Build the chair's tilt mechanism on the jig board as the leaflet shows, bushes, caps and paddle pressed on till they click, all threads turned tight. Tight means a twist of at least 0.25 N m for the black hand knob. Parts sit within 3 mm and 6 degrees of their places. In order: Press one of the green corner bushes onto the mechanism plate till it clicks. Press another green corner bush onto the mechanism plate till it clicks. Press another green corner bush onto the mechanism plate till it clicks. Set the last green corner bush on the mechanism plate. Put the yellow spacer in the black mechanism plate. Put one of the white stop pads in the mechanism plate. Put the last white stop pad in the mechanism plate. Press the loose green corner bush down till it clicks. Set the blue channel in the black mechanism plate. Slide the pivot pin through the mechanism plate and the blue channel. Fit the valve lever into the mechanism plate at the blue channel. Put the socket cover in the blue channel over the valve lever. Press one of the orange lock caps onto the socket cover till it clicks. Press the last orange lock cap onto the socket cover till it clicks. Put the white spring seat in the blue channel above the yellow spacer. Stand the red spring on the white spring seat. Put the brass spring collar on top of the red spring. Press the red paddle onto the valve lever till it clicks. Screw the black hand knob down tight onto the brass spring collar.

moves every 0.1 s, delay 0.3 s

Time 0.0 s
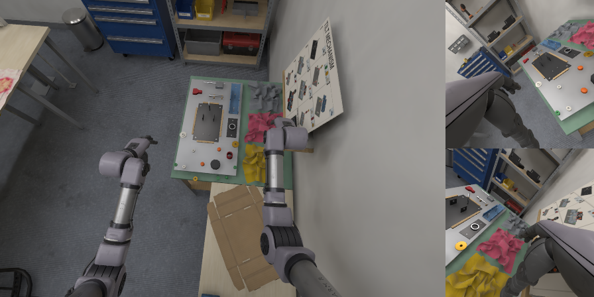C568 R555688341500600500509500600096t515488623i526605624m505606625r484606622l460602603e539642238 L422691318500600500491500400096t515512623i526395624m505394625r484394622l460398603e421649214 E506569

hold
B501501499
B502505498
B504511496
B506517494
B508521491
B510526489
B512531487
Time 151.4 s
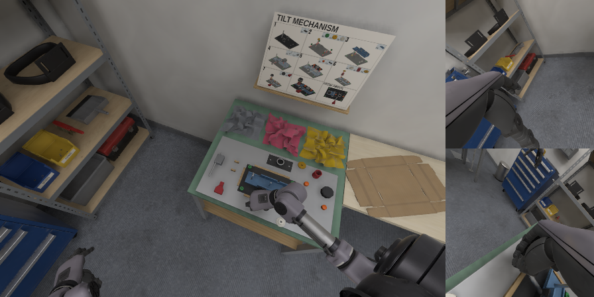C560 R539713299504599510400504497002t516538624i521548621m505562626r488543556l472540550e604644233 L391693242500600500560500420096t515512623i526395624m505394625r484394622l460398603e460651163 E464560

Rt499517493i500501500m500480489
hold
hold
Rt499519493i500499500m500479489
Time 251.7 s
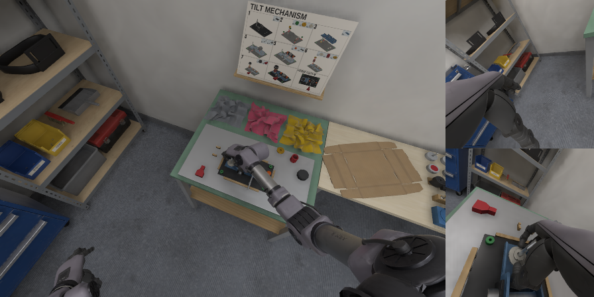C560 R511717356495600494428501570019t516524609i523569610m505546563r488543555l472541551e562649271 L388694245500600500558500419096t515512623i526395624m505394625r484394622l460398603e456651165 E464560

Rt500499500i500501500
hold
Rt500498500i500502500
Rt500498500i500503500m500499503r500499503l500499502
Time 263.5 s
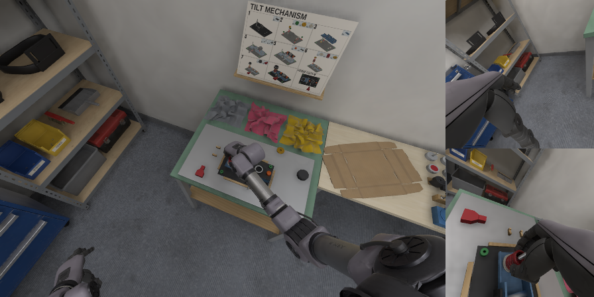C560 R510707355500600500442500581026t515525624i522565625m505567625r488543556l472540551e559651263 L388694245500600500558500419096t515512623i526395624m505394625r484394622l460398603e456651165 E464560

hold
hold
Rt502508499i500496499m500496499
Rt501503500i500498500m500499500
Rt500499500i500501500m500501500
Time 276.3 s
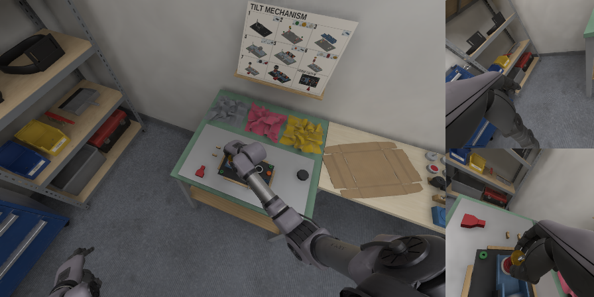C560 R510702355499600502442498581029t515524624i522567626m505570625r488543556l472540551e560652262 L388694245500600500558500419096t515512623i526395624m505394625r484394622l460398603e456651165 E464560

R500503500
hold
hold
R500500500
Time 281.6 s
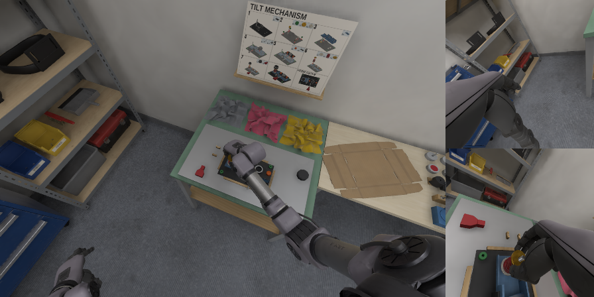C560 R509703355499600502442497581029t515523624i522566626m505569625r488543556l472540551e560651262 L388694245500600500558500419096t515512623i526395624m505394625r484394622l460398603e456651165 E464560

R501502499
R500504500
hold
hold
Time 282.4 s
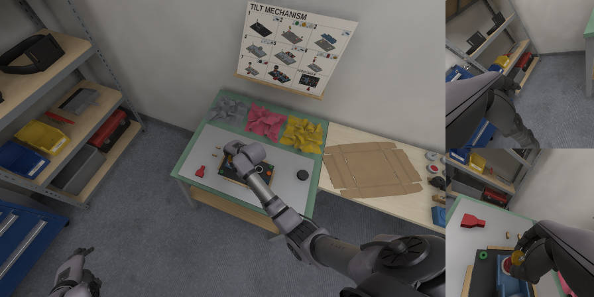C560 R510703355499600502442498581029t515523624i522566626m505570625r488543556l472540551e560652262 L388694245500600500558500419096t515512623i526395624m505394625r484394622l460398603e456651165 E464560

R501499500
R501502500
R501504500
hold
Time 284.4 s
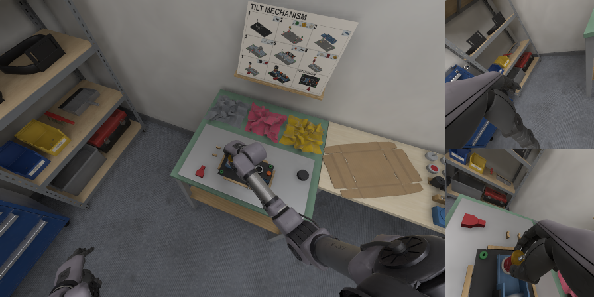C560 R510702354499600502442498581029t515524624i522567625m505570625r488543556l472540551e560652262 L388694245500600500558500419096t515512623i526395624m505394625r484394622l460398603e456651165 E464560

R500503500
hold
R500501499
hold
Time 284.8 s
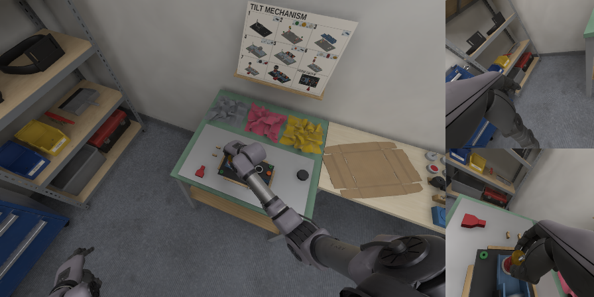C560 R510703354499600502442498581029t515524624i522566625m505570625r488543556l472540551e560652261 L388694245500600500558500419096t515512623i526395624m505394625r484394622l460398603e456651165 E464560

hold
R500502499
R500503500
R500503500
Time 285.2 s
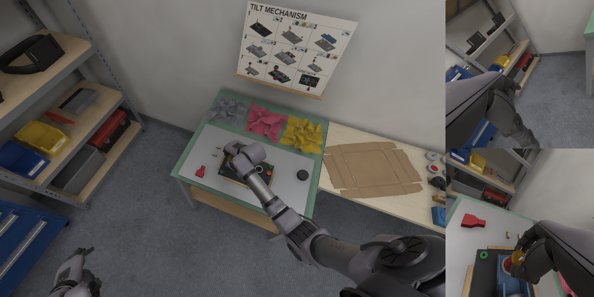C560 R510703354499600502442498581029t514524624i522566625m505570625r488543556l472540551e560652261 L388694245500600500558500419096t515512623i526395624m505394625r484394622l460398603e456651165 E464560

hold
hold
hold
Rt501508499i500496499m500493498
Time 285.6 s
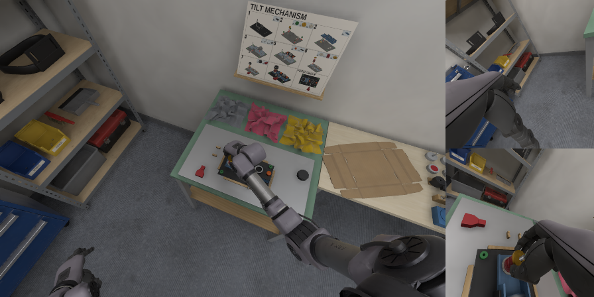C560 R510703355499600502442498581029t515524624i522566625m505570625r488543556l472540551e560652262 L388694245500600500558500419096t515512623i526395624m505394625r484394622l460398603e456651165 E464560

Rt500503500i500499500m500498500
Rt500499500i500501500m500501500
hold
Rt500499500i500501500m500501500
Rt500499500i500501500
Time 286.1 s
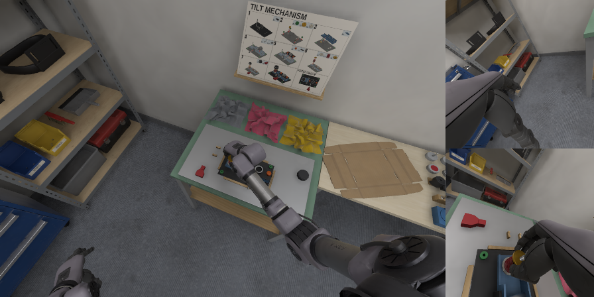C560 R509704355499600502442497581029t515524624i522566625m505570625r488543556l472540551e560652262 L388694245500600500558500419096t515512623i526395624m505394625r484394622l460398603e456651165 E464560

Rt500497500i500503500m500503500
Rt500493500i501509500m500507500r500499503l500499502
Rt500492500i501511500m500508500r500499505l500499504
Rm500505500r500499505l501498505
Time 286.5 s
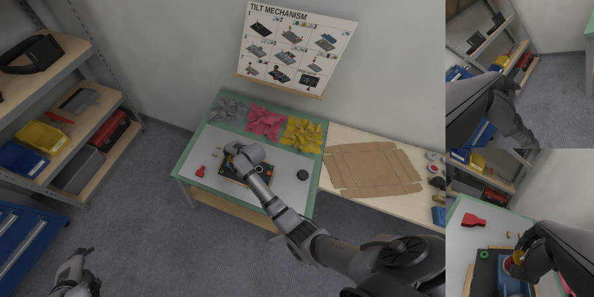C560 R510704354499600502442498581032t515523624i522568625m505572625r488543556l472540551e560652262 L388694245500600500558500419096t515512623i526395624m505394625r484394622l460398603e456651165 E464560

Rm500501500r500499505l500499505
Ri500501500r500499505l500499504
Rr500498504l500500503
hold
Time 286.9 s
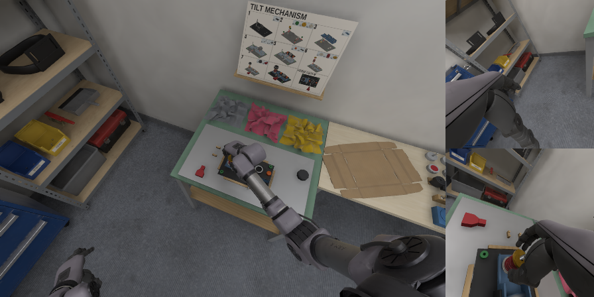C560 R510704354499600502442498581049t515515624i523579625m505580625r488542561l473538556e560652262 L388694245500600500558500419096t515512623i526395624m505394625r484394622l460398603e456651165 E464560

Rt500500501
Rr500500501
hold
R500500500500502500500
R501501502499510500500
R502502503498520499500
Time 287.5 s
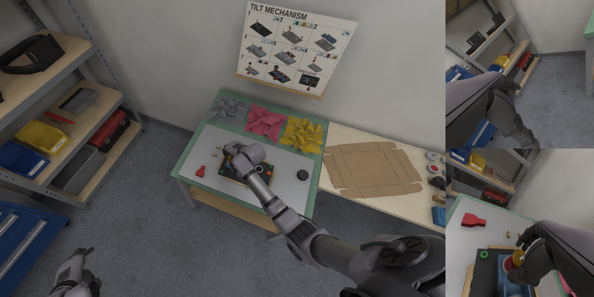C560 R510704354499600502442498581050t515514625i523579625m505579625r489540566l473538559e560652262 L388694245500600500558500419096t515512623i526395624m505394625r484394622l460398603e456651165 E464560

R501504503498528499500
R500505501499532499500
R500506500500534499500
R500507500501534500500
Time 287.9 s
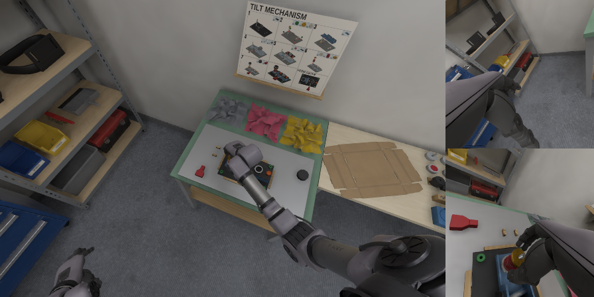C560 R510704355500600500460500592050t515515625i523579625m505579625r489540566l473538559e557652261 L388694245500600500558500419096t515512623i526395624m505394625r484394622l460398603e456651165 E464560

R499507500501534500500
R499506499500533499500
R498504499500531499500
R498503498500527500500
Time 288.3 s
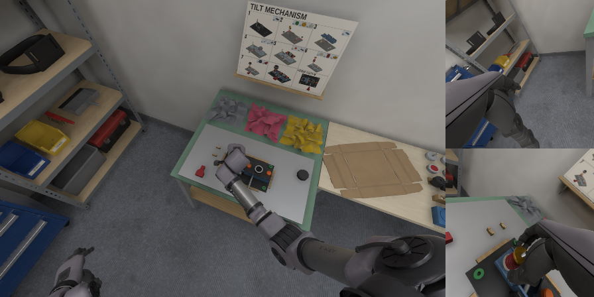C560 R511707355499600500509500600049t515515625i523579625m505579625r489540566l473538559e548651259 L388694245500600500558500419096t515512623i526395624m505394625r484394622l460398603e456651165 E464560

R499502498500519500500
R498502497500512500500
R498501497500506500500
R498500498
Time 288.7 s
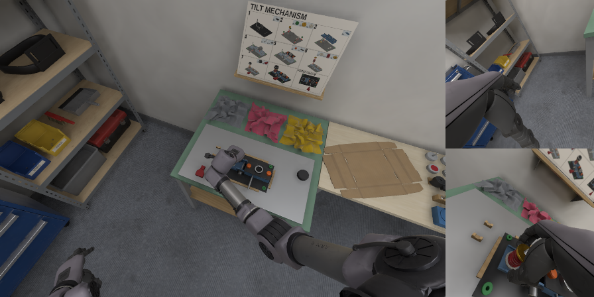C560 R510709355500600500550500587049t515515625i523579625m505579625r489540566l473538559e539648263 L388694245500600500558500419096t515512623i526395624m505394625r484394622l460398603e456651165 E464560

R499500499
R499500499
hold
hold
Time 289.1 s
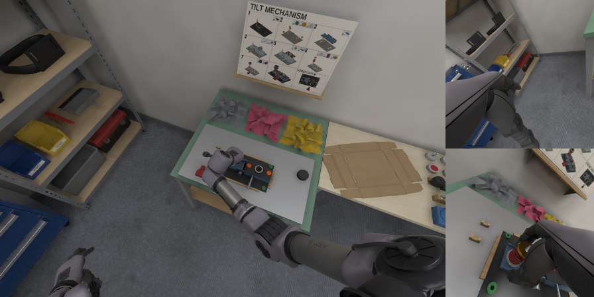C560 R509709354500600500557500583050t515515625i523579625m505579625r489540566l473538559e536647264 L388694245500600500558500419096t515512623i526395624m505394625r484394622l460398603e456651165 E464560

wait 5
R502500502t500498500i500502500m500502500
R503499504
R503495505
R503491504
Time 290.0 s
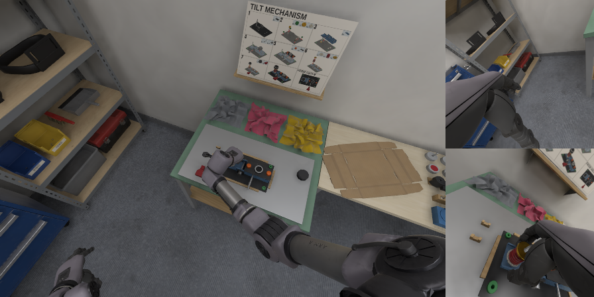C560 R509709354500600500556500583050t515515625i523579625m505580625r489540566l473538559e536647263 L388694245500600500558500419096t515512623i526395624m505394625r484394622l460398603e456651165 E464560

R502487503
R501484501
R495480499500493499500
R489480496500485499500
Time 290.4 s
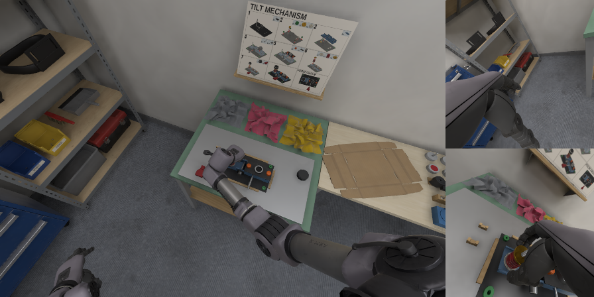C560 R510707355500600500556500583053t515513625i524581625m505581625r489540566l473538559e537647264 L388694245500600500558500419096t515512623i526395624m505394625r484394622l460398603e456651165 E464560

R482488493500477500500
R478499491500471500500
R475505490500467500500
R475508490500467500500
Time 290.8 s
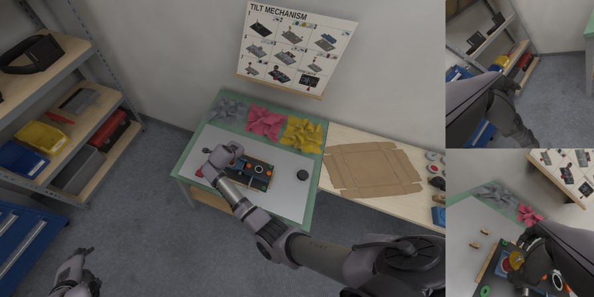C560 R508699355500600500547500588053t515513625i524581625m505581625r489540566l473538559e537647262 L388694245500600500558500419096t515512623i526395624m505394625r484394622l460398603e456651165 E464560

R476508491500468501500
R476509491500468501500
R476509491500467501500
R475509491500466500500
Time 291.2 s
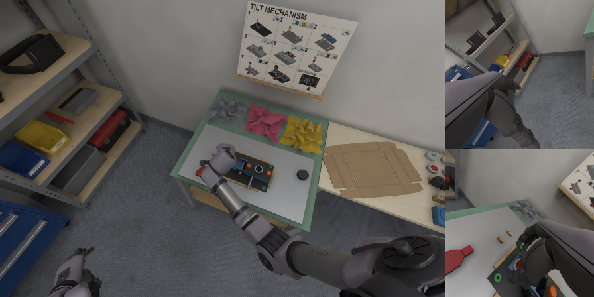C560 R498700351501600500502500600053t515513625i524581625m505581625r489540566l473538559e537649256 L388694245500600500558500419096t515512623i526395624m505394625r484394622l460398603e456651165 E464560

R476509491500467500500
R476509491499468501500
R476509491499467501500
R476509492499468500500
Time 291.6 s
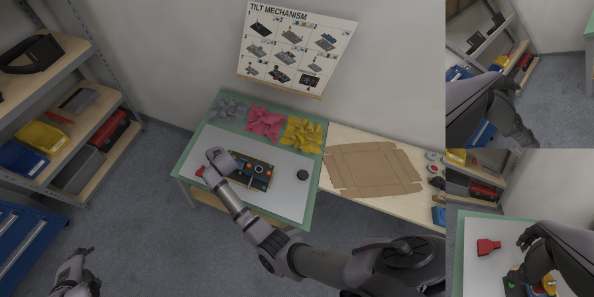C560 R487704347501600501455500589053t515513625i524581625m505581625r489540566l473538559e538649255 L388694245500600500558500419096t515512623i526395624m505394625r484394622l460398603e456651165 E464560

R477511492499470500500
R481511493500475501500
R490507496500485501500
hold
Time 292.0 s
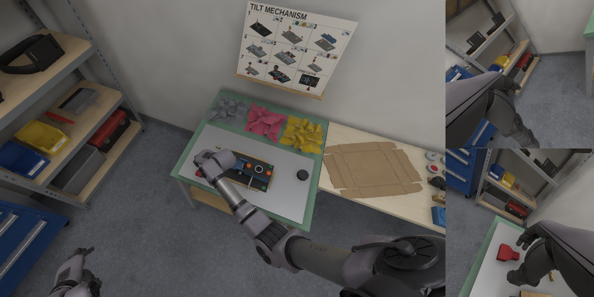C560 R477708343501600500418500558053t515513625i524581625m505581625r489540566l473538559e536647261 L388694245500600500558500419096t515512623i526395624m505394625r484394622l460398603e456651165 E464560

R500500500
hold
hold
hold
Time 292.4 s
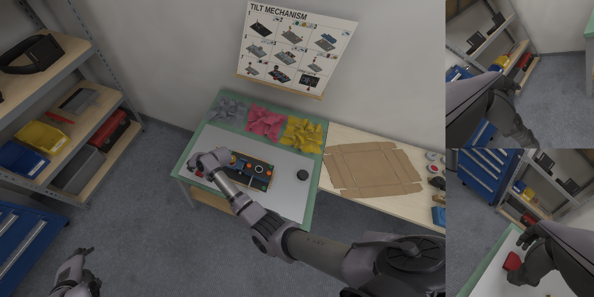C560 R472711341500600501407500536053t515513625i524581625m505581625r489540566l473538559e534645266 L388694245500600500558500419096t515512623i526395624m505394625r484394622l460398603e456651165 E464560

hold
R499509500500501500500
R498517501500502500500
R499517500499502500500
R500512500500502500500
R500507500
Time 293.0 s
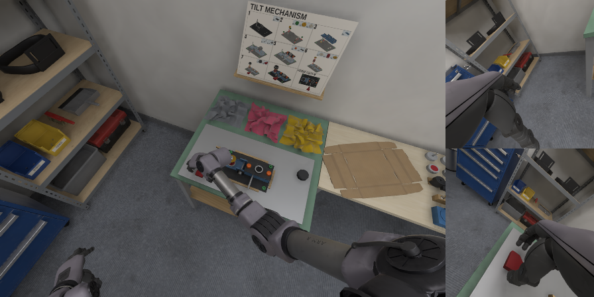C560 R471714341500600500407500537053t515513625i524581625m505581625r489540566l473538559e534645267 L388694245500600500558500419096t515512623i526395624m505394625r484394622l460398603e456651165 E464560

hold
hold
hold
Rt500502500i500498500m500498500
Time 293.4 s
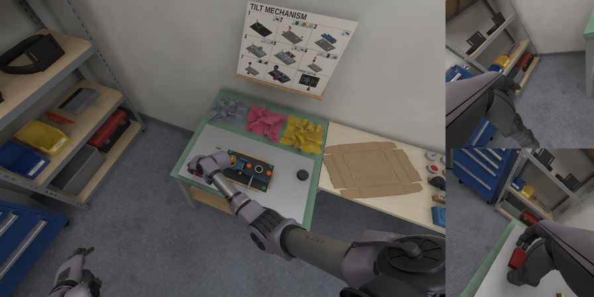C560 R471718341500600500408500539053t515513625i524581625m505581625r489540566l473538559e533644268 L388694245500600500558500419096t515512623i526395624m505394625r484394622l460398603e456651165 E464560

Rt500505500i500495500m500495500
hold
Rt500505500i500495500m500495500
Rt500505500i500495500m500495500
Ri500495500m500495500
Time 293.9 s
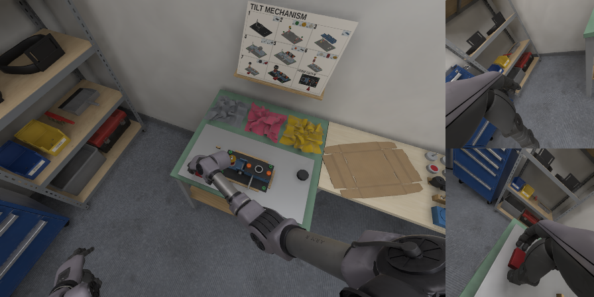C560 R471718341500600500408500539047t515516625i523578625m505578625r489540566l473538559e533644268 L388694245500600500558500419096t515512623i526395624m505394625r484394622l460398603e456651165 E464560

Rt500505500i500495500m500495500
Rt500500499i500498500m500498500
Rt501514497i500495499m500495498r500500499l500500499
Rt502527492i499488497m500489496r500500497l500500497
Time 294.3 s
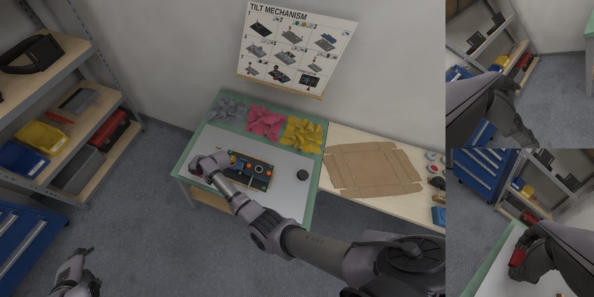C560 R471718341500600500408500539038t515520625i523573625m505573625r489540566l473538559e533644268 L388694245500600500558500419096t515512623i526395624m505394625r484394622l460398603e456651165 E464560

R502499499t504537487i499483495m500484494
R509493494t504535488r500500497
R519487488i499482495m500483494r500500497l500500498
R530486480l500500498
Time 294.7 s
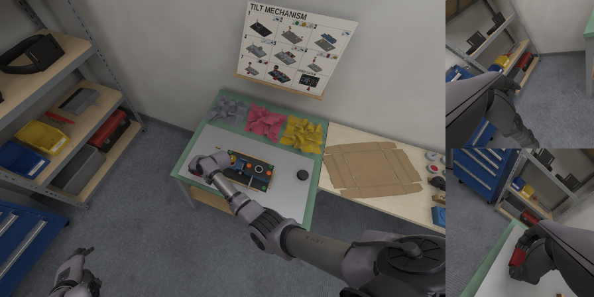C560 R471718341500600500408500539035t515522624i523572625m505572625r489540565l473538558e533644268 L388694245500600500558500419096t515512623i526395624m505394625r484394622l460398603e456651165 E464560

R538489475r500500497l500500498
R542491472r500500497l500501498
R541491472
R541491472r500501497l500501498
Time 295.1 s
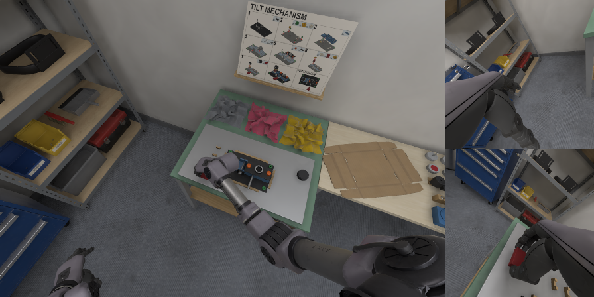C560 R481713335500600501408500539034t514523624i523571625m505572625r489540561l473538555e540649260 L388694245500600500558500419096t515512623i526395624m505394625r484394622l460398603e456651165 E464560

R542491472
R543491471
R541492472r500501499l500501499
R541496473
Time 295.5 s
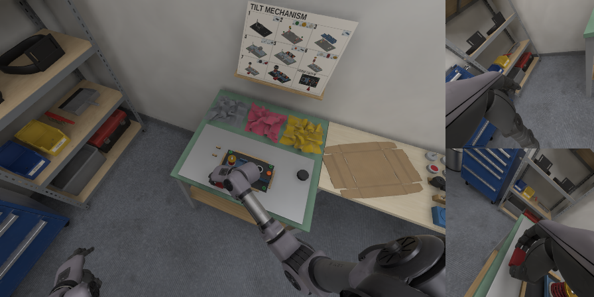C560 R499709323500600501408499539034t514523624i523571625m505572625r488541558l473539553e556654245 L388694245500600500558500419096t515512623i526395624m505394625r484394622l460398603e456651165 E464560

R537501476
R525510483
R513517491
R504513497
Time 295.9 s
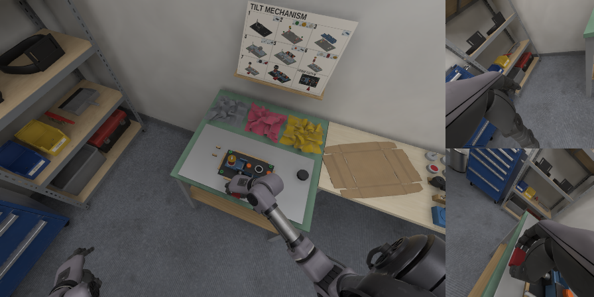C560 R517706311500600501408500539034t514523624i523571625m505572625r488542556l472540552e575653233 L388694245500600500558500419096t515512623i526395624m505394625r484394622l460398603e456651165 E464560

hold
hold
hold
hold
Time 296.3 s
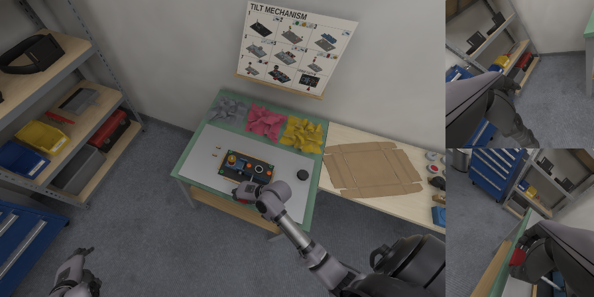C560 R522711307500600500408500539034t514523624i523571625m505572625r488542556l472540552e583651229 L388694245500600500558500419096t515512623i526395624m505394625r484394622l460398603e456651165 E464560

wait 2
R503500502
R505500504
R504500504
R502500502
R501500503
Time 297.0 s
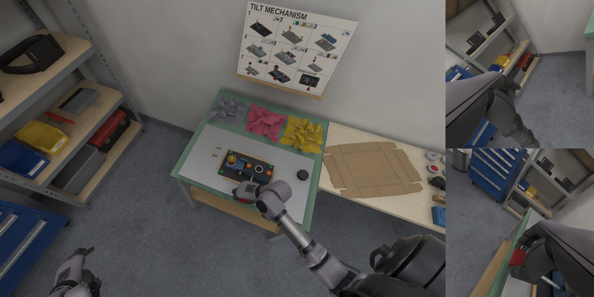C560 R523711308500600500408500539034t514523624i523571625m505572625r488542556l472540552e583650230 L388694245500600500558500419096t515512623i526395624m505394625r484394622l460398603e456651165 E464560

R502500504
R502500505
R501500504
hold
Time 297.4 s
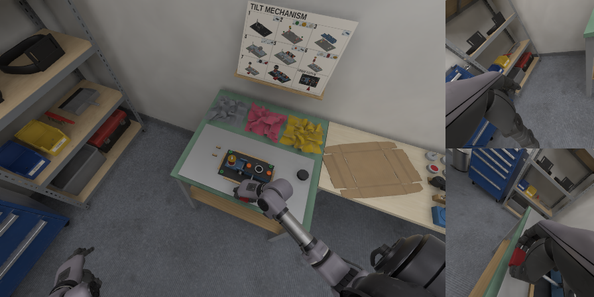C560 R524711309500600500408500539034t514523624i523571625m505572625r488542556l472540552e585650232 L388694245500600500558500419096t515512623i526395624m505394625r484394622l460398603e456651165 E464560

hold
hold
R501500503t507545479i498476492m500477490r500501500
R503500507t508547477i498475491m500476489l500501499
R504499509t508549476i498473491m500474489
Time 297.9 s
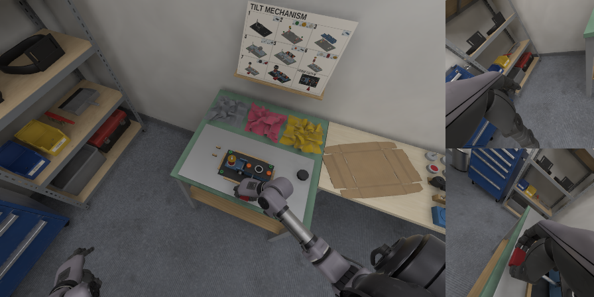C560 R524711310500600500408500539034t514523624i523571625m505572625r488542556l472540552e586650233 L388694245500600500558500419096t515512623i526395624m505394625r484394622l460398603e456651165 E464560

R504499509
R503500508
R504500509
R505500511
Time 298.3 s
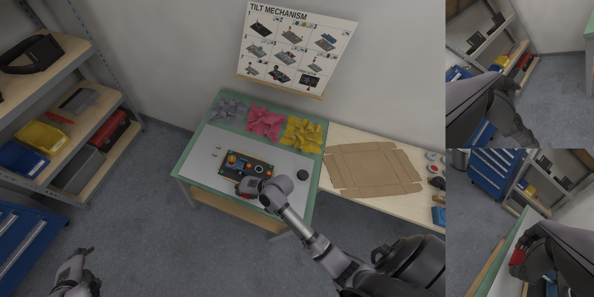C560 R525711313500600500408500539033t515523624i523571625m505571625r488543556l472541551e587650236 L388694245500600500558500419096t515512623i526395624m505394625r484394622l460398603e456651165 E464560

R506499513
R506499515
R507499518
hold
